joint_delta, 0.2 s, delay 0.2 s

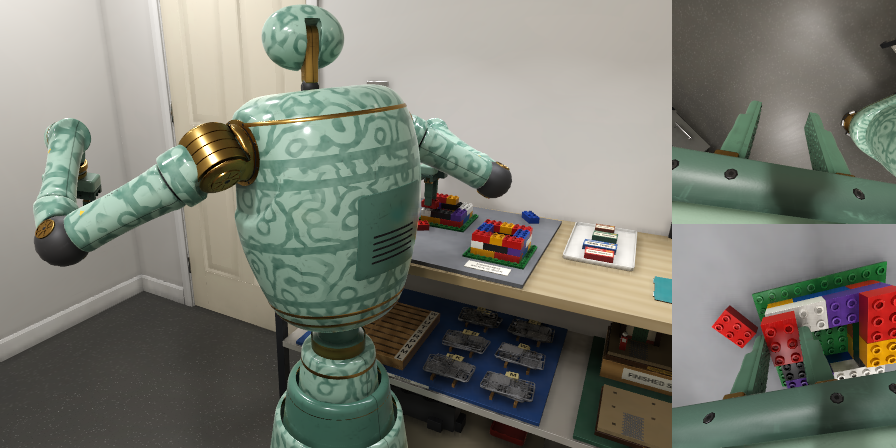R joints -45 38 69 124 119 -136 20, 152 -561 88, 0 0 -100, 25 -97 0, 30. L joints 51 48 -22 106 111 -141 41, 519 356 166, 26 0 -97, -65 -74 -17, 45. Torso joints 308. Base. Camera -722 719 571, 67 -66 -35, -70 -71 -1

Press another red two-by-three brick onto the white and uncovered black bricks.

R511495489492485502488470 L501500499500500500501500 B500500500
